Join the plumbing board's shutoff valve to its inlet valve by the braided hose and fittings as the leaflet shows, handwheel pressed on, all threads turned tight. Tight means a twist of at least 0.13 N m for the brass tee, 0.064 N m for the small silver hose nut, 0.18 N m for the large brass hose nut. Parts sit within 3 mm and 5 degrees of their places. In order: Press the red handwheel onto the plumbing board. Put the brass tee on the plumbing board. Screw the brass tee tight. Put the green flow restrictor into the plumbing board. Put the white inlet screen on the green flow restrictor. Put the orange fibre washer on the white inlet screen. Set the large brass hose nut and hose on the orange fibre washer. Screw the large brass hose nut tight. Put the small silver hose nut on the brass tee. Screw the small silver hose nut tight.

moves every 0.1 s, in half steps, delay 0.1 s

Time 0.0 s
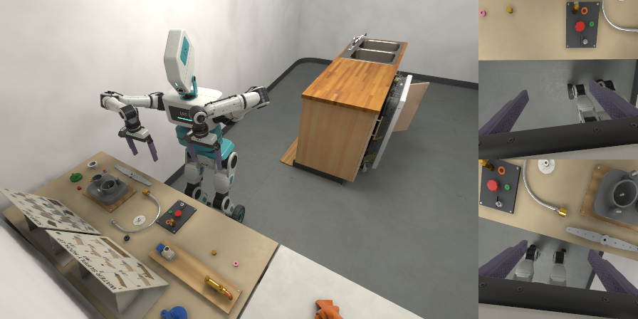C541 R366706498500600500410500543128e317650554 L452695466500600500410500543128e516632505

hold
B500500501
B501500505
B503500510
B505500515
B506500519
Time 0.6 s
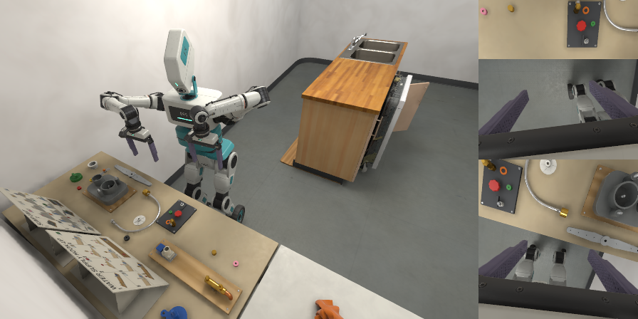C541 R367706497500600500409500542128e317651552 L453695466500600500409500541128e517632506

B507500524
B509500529
R502500499 L503500500 B510500534
B511501538
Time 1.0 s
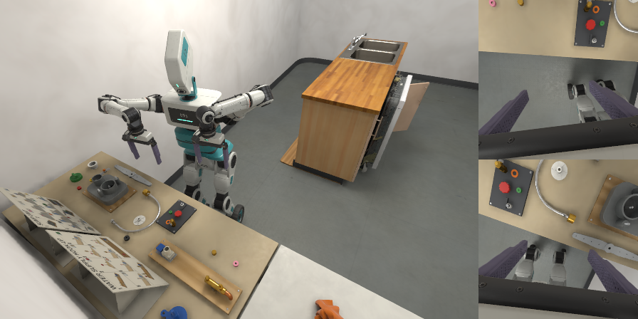C541 R372706490500600500406500535128e319650541 L461695466500600500406500535128e521632510

B513501542
B514501546
B515500550
B516501554
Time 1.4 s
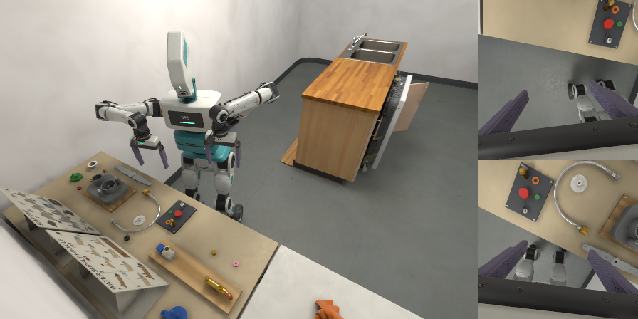C541 R384706479500600500403500523128e324650523 L474695466500600500403500523128e529632517

B517501558
R502500499 B518501562
B519501565
B521501568
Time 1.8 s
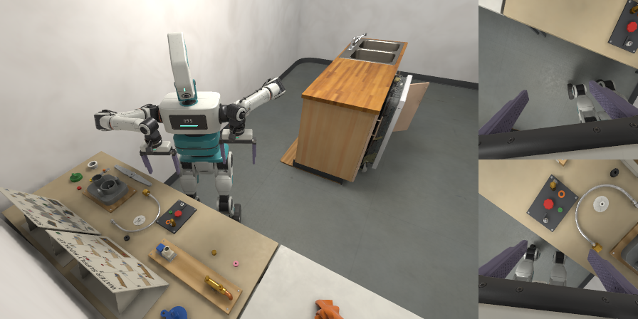C541 R398706467500600500400500508128e335650499 L490695468500600500400500508128e537632529

B522501571
B522502574
L501500502 B522502576
B523502578
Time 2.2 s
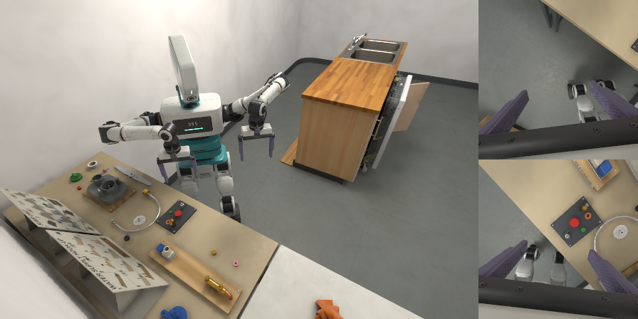C541 R425706454500600500401500484128e353650472 L514695476500600500401500484128e545632545

R501500502 B524501580
B524502582
B525502583
B525502584
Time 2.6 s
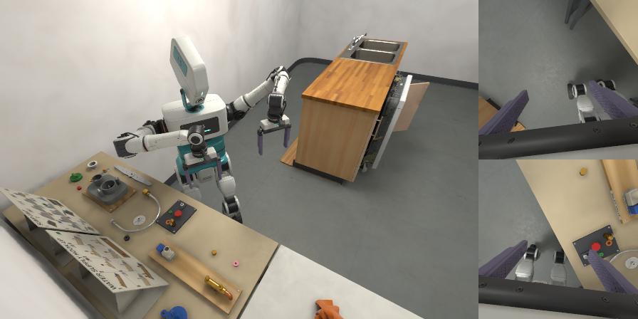C541 R455706447500600500408500461128e381650447 L535695491500600500408500460128e549632565

B525502585
L500500500 B525502586
B526502587
B526502587
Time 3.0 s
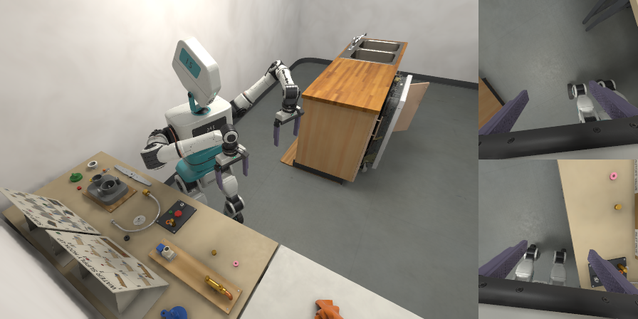C541 R487706448500600500421500438128e415650429 L554695511500600500421500438128e547632586

B526502586
B525502585
B525502585
B525502584
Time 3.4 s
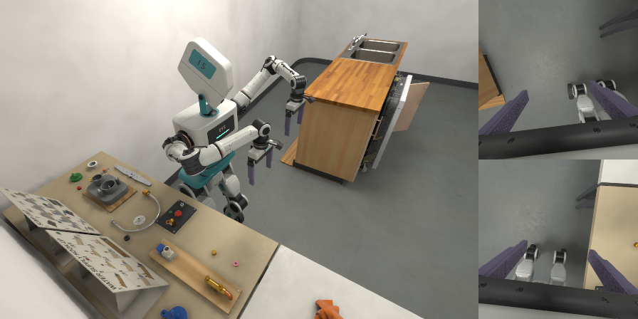C541 R515706456500600500438500422128e454650420 L565695532500600500438500422128e541632606

B525502582
B524502581
B523501579
B523501577
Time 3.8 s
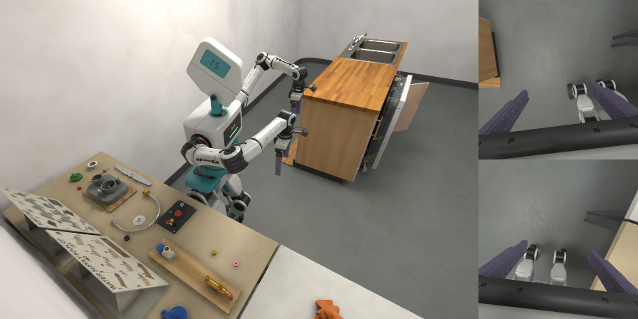C541 R545706474500600500462500407128e492650422 L572695562500600500462500407128e530632624

B522502575
B521502572
B521501569
B520501566
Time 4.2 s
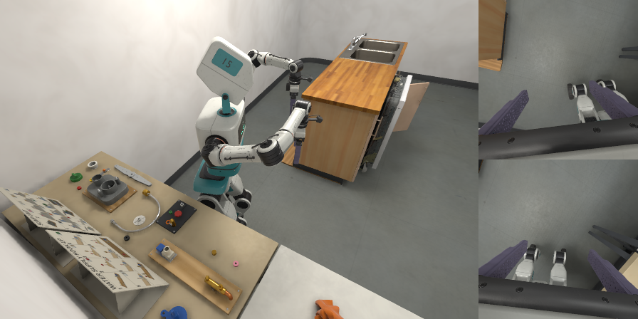C541 R565706495500600500484500401128e525650432 L571695586500600500484500401128e516632637

B519501563
L500500500 B518501559
B516501556
B515501552
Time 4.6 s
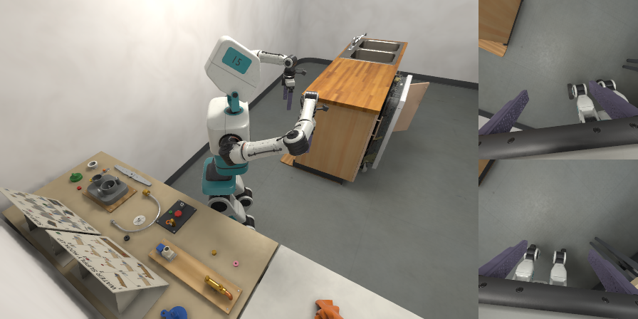C541 R577706512500600500501500400128e551650446 L567695604500600500502500400128e502632645

B514500548
B513500544
R500500497 L502500499 B512500540
B511501535
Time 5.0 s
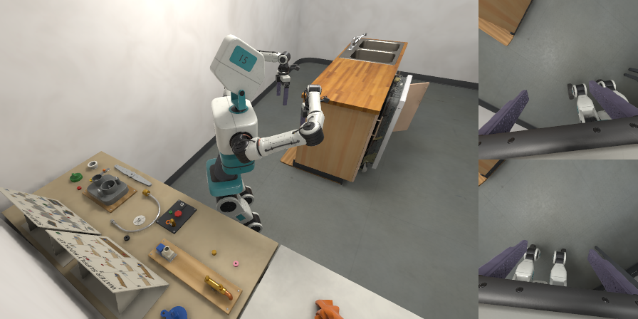C541 R584706530500600500517500401128e569650459 L561695619500600500517500401128e491632649

B509501530
B508500526
B506500522
L500500497 B505500517
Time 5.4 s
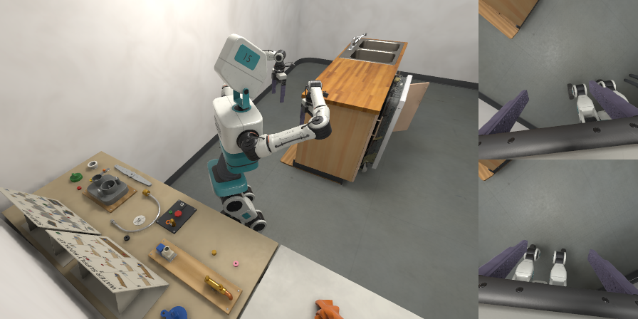C541 R588706543500600500528500404128e579651469 L555695629500600500528500404128e484632651

B503500511
L502500499 B502500507
R500500497 B501500502
B501500497
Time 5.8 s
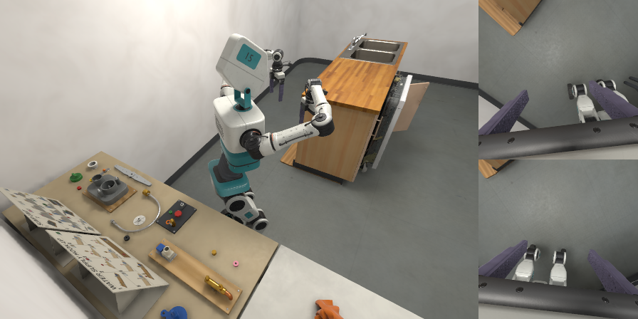C541 R589706548500600500531500405128e583650474 L553695632500600500532500405128e481632651

B502500492
B504500488
L500500500 B506500483
B507500478
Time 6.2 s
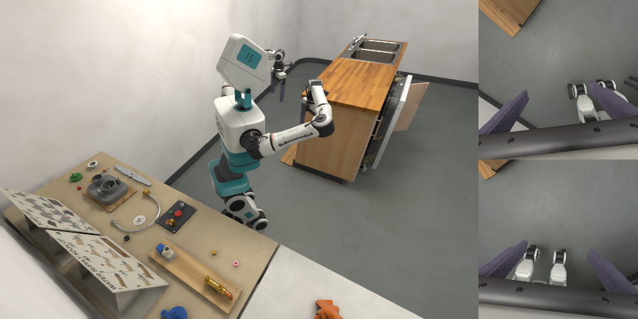C541 R590706546500600500530500404128e583651472 L556695631500600500530500404128e484632651

B508500473
B509499469
L502500499 B511499465
B512500461
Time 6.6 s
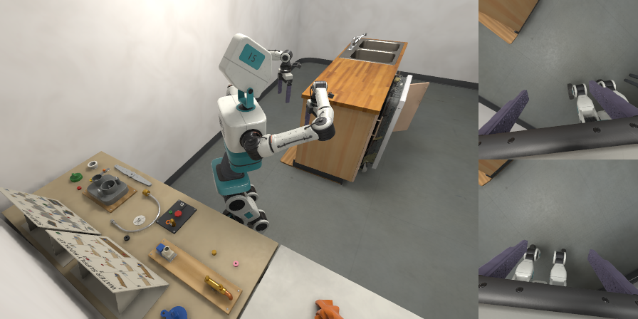C541 R594706539500600500523500403128e581651465 L565695626500600500523500403128e497632652

B513500456
R500500500 B514499452
B516499448
R500500497 B517499445
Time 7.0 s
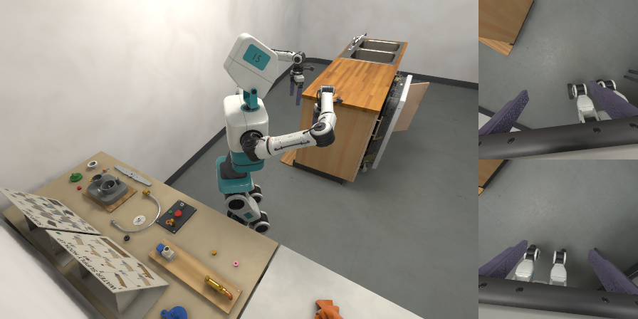C541 R600706524500600500509500400128e577651454 L584695615500600500509500400128e518632650

B518499441
B519499437
L500500497 B520499434
B521499431
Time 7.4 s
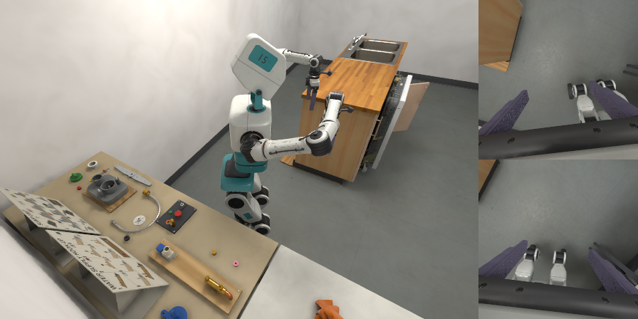C541 R605706505500600500491500400128e569651439 L605695596500600500491500400128e547632643

B522499429
B522498426
B523498423
R499500498 B524498421
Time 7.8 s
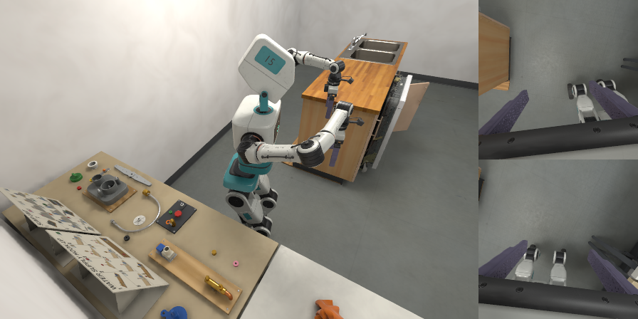C541 R606706484500600500473500404128e557651424 L624695574500600500473500404128e579632628

B524498420
B525498418
B525498416
B525498415
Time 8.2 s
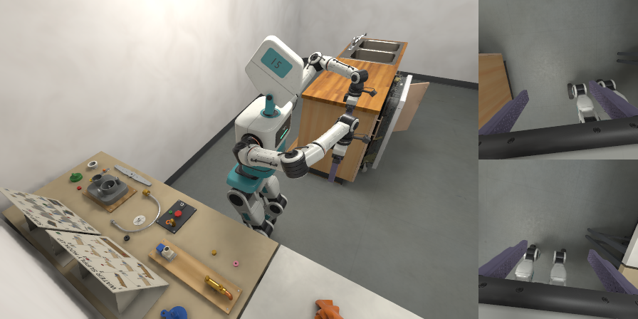C541 R600706454500600500447500415128e539651411 L642695535500600500448500415128e610632603

B526498415
B526498414
B526498414
B526498414
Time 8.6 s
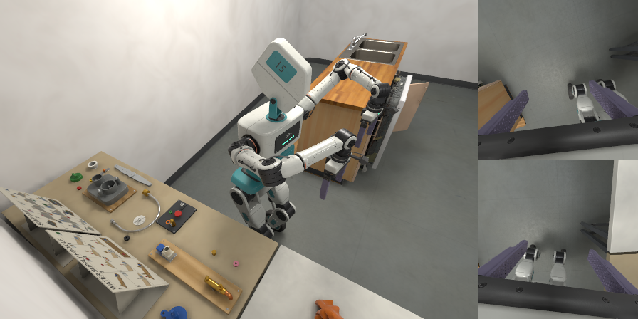C541 R587706428500600500427500431128e517651402 L649695496500600500427500431128e636632569

B526498414
B526498414
B526498414
B525498415
